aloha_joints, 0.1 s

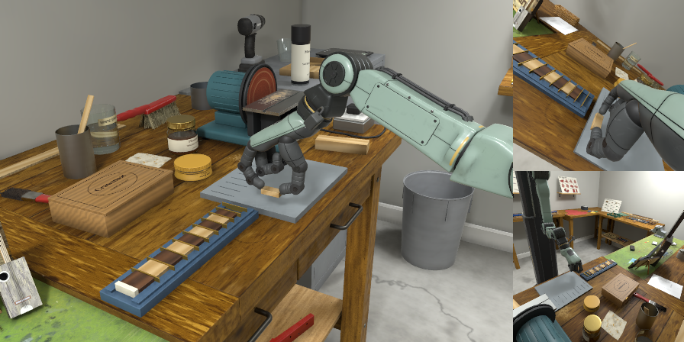R joints 12 5 104 12 -74 -14, 598 -46 48, -1 5 -100, 100 6 0, 18, tips 22 30 129, 23 82 130, 8 54 76, -14 51 68. Torso joints 770. Base. Camera 151 649 463, 52 -75 -41, -83 -56 -2
[0.210, 0.087, 1.815, 0.211, -1.293, -0.248, 0.16, 0.022, 0.030, 0.129, 0.023, 0.082, 0.130, 0.008, 0.054, 0.076, -0.014, 0.051, 0.068, 0.770, 0.000, 0.000, 0.000]

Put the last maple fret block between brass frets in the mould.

[0.163, 0.137, 1.753, 0.233, -1.286, -0.183, 0.03, 0.022, 0.040, 0.126, 0.024, 0.073, 0.127, 0.008, 0.054, 0.076, -0.014, 0.051, 0.068, 0.770, 0.000, 0.000, 0.000]
